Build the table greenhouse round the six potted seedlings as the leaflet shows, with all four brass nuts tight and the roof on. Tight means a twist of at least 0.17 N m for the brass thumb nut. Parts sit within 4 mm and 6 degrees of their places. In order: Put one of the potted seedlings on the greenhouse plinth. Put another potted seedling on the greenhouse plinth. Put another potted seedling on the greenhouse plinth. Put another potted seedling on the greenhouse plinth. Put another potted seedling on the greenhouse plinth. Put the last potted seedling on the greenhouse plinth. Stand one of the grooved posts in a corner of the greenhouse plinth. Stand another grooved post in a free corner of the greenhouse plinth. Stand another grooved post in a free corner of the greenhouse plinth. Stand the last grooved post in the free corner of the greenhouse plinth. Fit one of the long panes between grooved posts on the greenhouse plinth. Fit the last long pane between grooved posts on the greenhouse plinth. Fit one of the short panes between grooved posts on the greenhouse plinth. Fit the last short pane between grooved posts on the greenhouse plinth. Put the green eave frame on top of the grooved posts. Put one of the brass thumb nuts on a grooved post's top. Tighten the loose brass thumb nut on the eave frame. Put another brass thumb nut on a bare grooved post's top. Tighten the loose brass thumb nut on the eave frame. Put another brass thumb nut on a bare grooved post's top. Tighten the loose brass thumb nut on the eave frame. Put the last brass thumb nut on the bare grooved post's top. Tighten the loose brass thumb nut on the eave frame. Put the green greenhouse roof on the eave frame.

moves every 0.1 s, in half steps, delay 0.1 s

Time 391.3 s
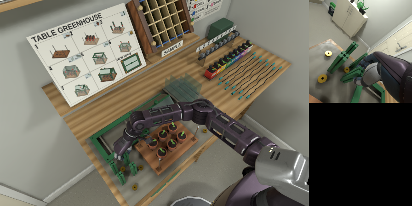C553 R470702330500600501424501435021t513522605i520556605m505555605r492534556l482532550e551657358

Rt500503499i500499499m500499499
Rt501509497i499497499m500496498r500500498l500501499
Rt501516496i499496499m499494498l501500498
Rt501516495i499494498m499493497r500500497
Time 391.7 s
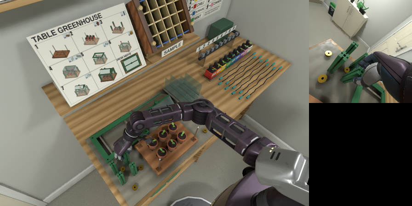C553 R470702330500600501424501435019t513522604i520554605m506554605r492534555l482533549e551657358

Rt501514496i499493498l501500498
Ri499492498m500492497r500500498l500500498
Rr500500498l500500498
Rr500500498l500500498
hold
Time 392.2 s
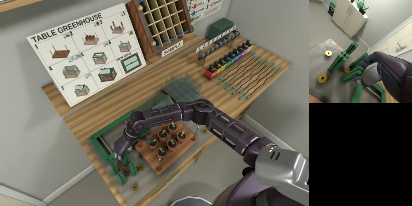C553 R470702329500600501424501435017t513524604i520554605m505554605r492533551l482533546e551657358

Rr500500498l500501498
hold
R501496497
R501484497r500501498l500501499
R501466497
R501438497e497462507
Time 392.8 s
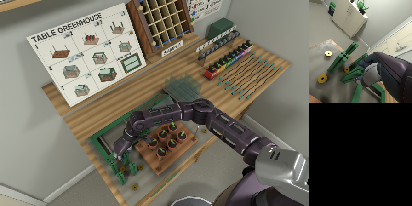C553 R470702329500600501424501435017t513524604i520553605m505554605r492534549l482534544e551656358

R501416497e494448506
R499396498e495442503
R502384499t500514496r499501499e497436502
R514384510e506438506
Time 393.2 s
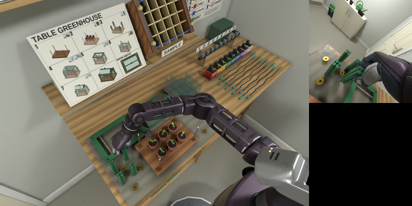C553 R470686330500600501424501435017t513524604i520553605m505554605r492534548l482534543e551647360

R529392527e520442513
R550412549e545444526
R568434566e568450535
R579456575e581460538
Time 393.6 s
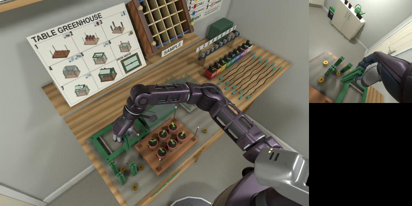C553 R475665335500600501424501435017t512524604i520553605m505554605r491535547l482535543e555635362

R584470579e591464535
R586482583e588472529
R584490584e586480523
R583494582e583486518
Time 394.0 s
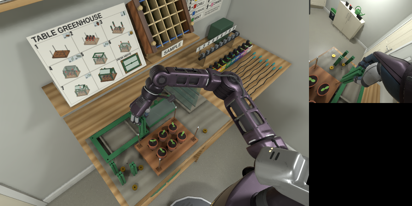C553 R492658351500600501424500435017t512524604i520553605m505554605r491535547l482535543e573628369

R584496584e581484512
R586500583e574484508
R583500582e570488502
R584502584e564488500
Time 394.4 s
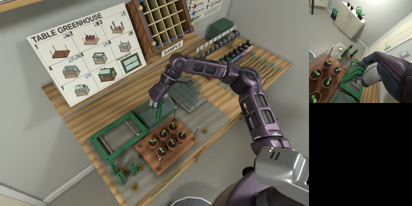C553 R509658368500600500424500435017t512524604i520553605m505554605r491535547l482535543e589625372

R582504580e553486497
R570506569e538490497
R555506553501502497500
R532508532t502514496r500501500l500501500
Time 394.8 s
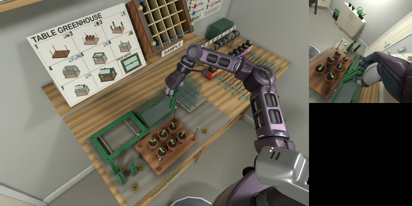C553 R526659384500600500424500435017t512524604i520553605m505554605r491535547l482535543e600623372

R516508514
R507506503
hold
hold
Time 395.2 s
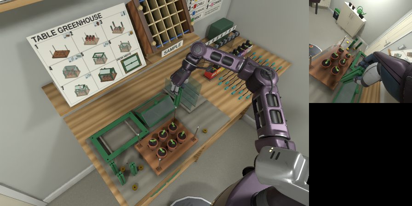C553 R531661389501600500423501436017t513524604i520553605m505554605r491536547l482535543e602624372

hold
R498498497
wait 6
R500498496
hold
hold
R500498496
R500500493
R499502491498498501500
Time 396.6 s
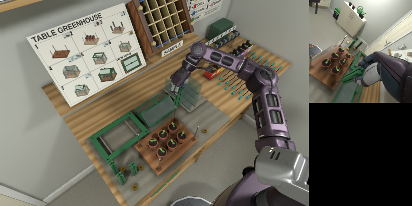C553 R531661389501600500423501436017t513524604i520553605m505554605r491536547l482535543e602624372

R498504494
R500506496
R500506496
R500506496
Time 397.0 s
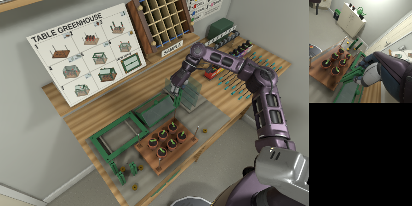C553 R530662388500600500424500435017t513524604i520553605m505554605r491536547l482535543e602625372

R498506497
R499506498
R501504497
hold
